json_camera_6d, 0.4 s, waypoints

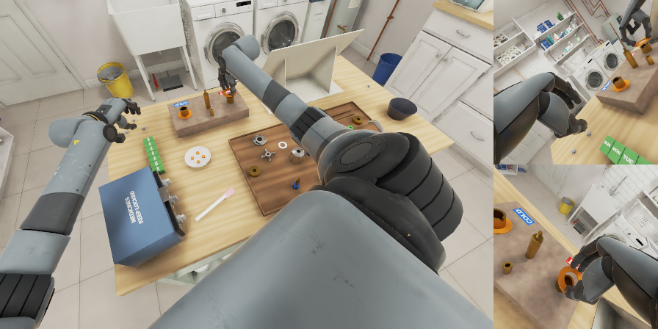R -76 -315 830, 0 56 83, -57 -68 46, 35, tips 16 20 123, 26 71 124, 6 74 125, -13 42 60. L -389 -158 686, 4 10 99, -8 99 -10, 32, tips 17 -23 124, 26 -71 125, 6 -71 124, -15 -71 121. Base. Head -40 57. Camera 633, 0 -55 -83
{"right": {"position": [-0.076, -0.315, 0.830], "rotation": [-0.823, 0.467, -0.323, -0.568, -0.682, 0.461], "gripper": 0.035, "thumb": [0.016, 0.020, 0.123], "index": [0.026, 0.071, 0.124], "middle": [0.006, 0.074, 0.125], "ring": [-0.013, 0.042, 0.060]}, "left": {"position": [-0.389, -0.158, 0.686], "rotation": [0.996, 0.076, -0.043, -0.080, 0.992, -0.097], "gripper": 0.032, "thumb": [0.017, -0.023, 0.124], "index": [0.026, -0.071, 0.125], "middle": [0.006, -0.071, 0.124], "ring": [-0.015, -0.071, 0.121]}, "base": [0.000, 0.000, 0.000], "head": [-0.703, 0.987]}

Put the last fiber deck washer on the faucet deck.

{"right": {"position": [-0.076, -0.309, 0.840], "rotation": [-0.824, 0.463, -0.327, -0.567, -0.686, 0.457], "gripper": 0.020, "thumb": [0.019, 0.045, 0.117], "index": [0.025, 0.060, 0.122], "middle": [0.006, 0.060, 0.121], "ring": [-0.013, 0.042, 0.059]}, "left": {"position": [-0.388, -0.159, 0.685], "rotation": [0.996, 0.078, -0.043, -0.081, 0.992, -0.097], "gripper": 0.032, "thumb": [0.017, -0.022, 0.124], "index": [0.026, -0.071, 0.125], "middle": [0.006, -0.070, 0.125], "ring": [-0.015, -0.071, 0.121]}, "base": [0.000, 0.000, 0.000], "head": [-0.703, 0.987]}
